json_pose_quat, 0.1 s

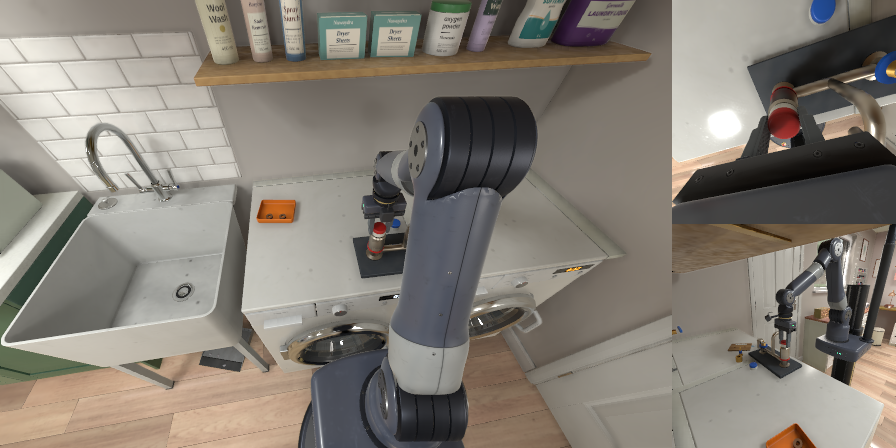R 482 -69 149, 0 0 -100, -4 -100 0, 40. Camera 19 140 722, 66 -11 -75, -17 -99 0
{"arm": {"position": [0.482, -0.069, 0.149], "rotation": [0.000, 1.000, -0.021, 0.001], "gripper": 0.040}}

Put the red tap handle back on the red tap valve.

{"arm": {"gripper": 0.051}}
